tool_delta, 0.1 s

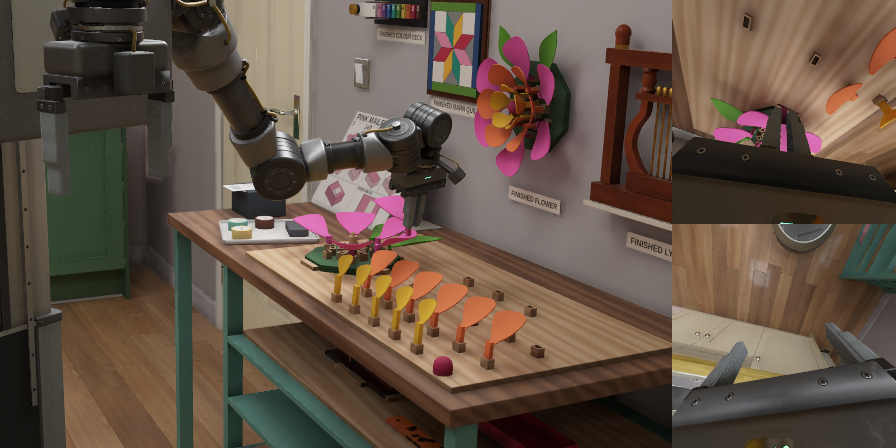R -206 172 908, 0 100 0, 59 0 81, 110. L 163 447 1923, -8 96 25, -79 9 -61, 9. Base. Camera 1432, 1 23 97, 100 -2 0

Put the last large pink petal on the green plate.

R500500500 L459507508494497481499
